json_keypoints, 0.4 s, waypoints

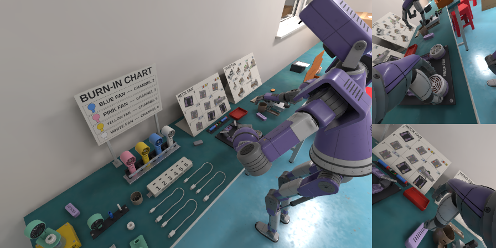R 397 -184 114, 39 1 -92, 91 15 38, 64, tips 15 7 125, 24 87 125, 6 86 126, -10 40 66. L 313 135 42, 0 1 -100, -37 93 1, 50, tips 15 -13 124, 24 -78 125, 6 -79 125, -10 -41 58. Base. Camera -23 918 899, 56 -51 -65, -70 -71 -5
{"right": {"points": [350.4, -184.8, 224.4, 358.3, -190.0, 97.5, 435.2, -177.4, 129.8], "thumb": [14.9, 7.2, 124.5], "index": [23.9, 86.7, 125.3], "middle": [6.5, 86.3, 125.6], "ring": [-9.9, 40.4, 65.8]}, "left": {"points": [313.0, 133.9, 161.7, 299.7, 167.7, 42.0, 325.9, 102.5, 41.3], "thumb": [15.1, -13.4, 124.3], "index": [24.1, -78.4, 124.9], "middle": [5.7, -79.1, 124.9], "ring": [-9.9, -41.0, 58.1]}, "base": [0.0, 0.0, 0.000]}

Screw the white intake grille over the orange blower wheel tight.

{"right": {"points": [350.7, -184.8, 224.4, 358.9, -189.9, 97.7, 435.4, -177.3, 129.9], "thumb": [15.0, 7.1, 124.5], "index": [24.5, 87.4, 125.2], "middle": [6.6, 87.0, 125.1], "ring": [-9.9, 40.5, 65.2]}, "left": {"points": [314.5, 135.2, 161.7, 324.2, 161.1, 41.7, 304.1, 109.5, 41.7], "thumb": [16.2, -37.3, 120.2], "index": [22.7, -66.8, 123.1], "middle": [5.9, -66.6, 122.1], "ring": [-9.9, -41.9, 56.4]}, "base": [0.1, 0.1, 0.000]}
